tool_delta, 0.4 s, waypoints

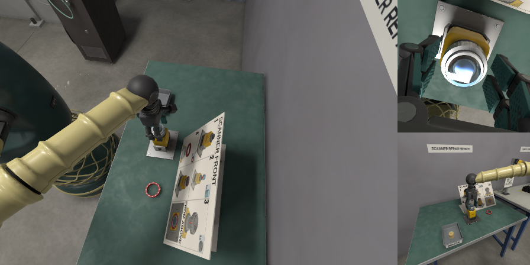R -148 669 350, 1 100 0, -14 0 -99, 66. Camera 813, 1 89 45, 100 -2 0

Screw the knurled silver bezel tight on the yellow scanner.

R500500500501500401500
